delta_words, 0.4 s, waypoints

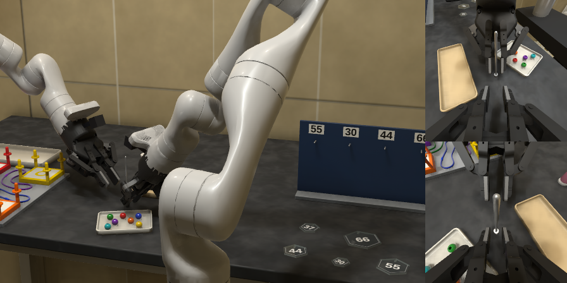R -177 616 1436, -50 74 44, 66 0 75, 21. L -242 593 1493, 57 64 -51, -66 0 -75, 24. Camera 1429, 0 32 95, 100 0 0

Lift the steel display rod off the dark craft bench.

R right 0 tipaway 0 close 21 L up 1
